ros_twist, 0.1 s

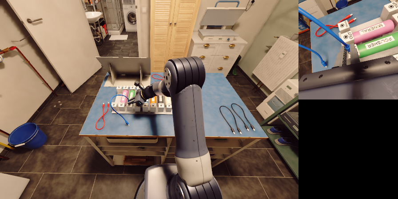R 534 295 106, 9 78 -62, 99 -10 3, 12. Base. Camera 21 155 692, 68 1 -74, 2 -100 0

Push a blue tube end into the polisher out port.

twist: {linear: {x: 0.000, y: 0.004, z: -0.005}, angular: {x: 0.00, y: 0.00, z: 0.00}}
gripper: {position: 0.000}
cmd_vel: {linear: {x: 0.000, y: 0.000}, angular: {z: 0.00}}
